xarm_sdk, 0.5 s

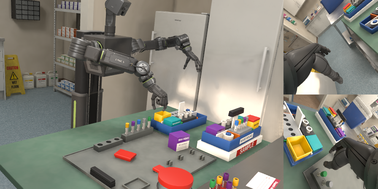R 592 -249 131, 2 0 -100, 96 27 2, 19, tips 13 18 104, 13 61 106, 6 37 62, -8 34 55, -18 33 50. L 456 359 230, 0 0 -100, -100 0 0, 81, tips 13 10 103, 18 -89 104, 3 -90 105, -11 -90 102, -24 -88 86. Base. Camera 1240 -1399 552, -53 81 -27, 82 57 9
right.set_servo_cartesian([591.6, -248.8, 130.9, 178.8, 0.2, 105.8])
right.set_gripper_position(199)
right.move_thumb(13.0, 17.6, 104.3)
right.move_index(13.2, 61.3, 105.5)
right.move_middle(5.5, 36.9, 62.0)
right.move_ring(-8.3, 34.0, 55.4)
right.move_little(-18.1, 32.9, 50.2)
left.set_servo_cartesian([456.1, 358.6, 229.6, 179.9, -0.1, -90.0])
left.set_gripper_position(850)
left.move_thumb(12.6, 10.4, 103.3)
left.move_index(17.7, -89.1, 104.2)
left.move_middle(3.4, -89.6, 105.2)
left.move_ring(-10.5, -90.1, 102.1)
left.move_little(-23.7, -87.9, 85.7)
base.move(0.0, 0.0, 0.0)

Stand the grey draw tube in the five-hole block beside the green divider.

right.set_servo_cartesian([564.5, -323.1, 127.2, 180.0, -0.2, 101.6])
right.set_gripper_position(197)
right.move_thumb(13.0, 17.3, 104.4)
right.move_index(13.1, 61.2, 105.5)
right.move_middle(5.5, 36.9, 62.1)
right.move_ring(-8.4, 34.0, 55.4)
right.move_little(-17.9, 32.9, 50.3)
left.set_servo_cartesian([456.0, 358.3, 229.6, 179.9, -0.1, -90.0])
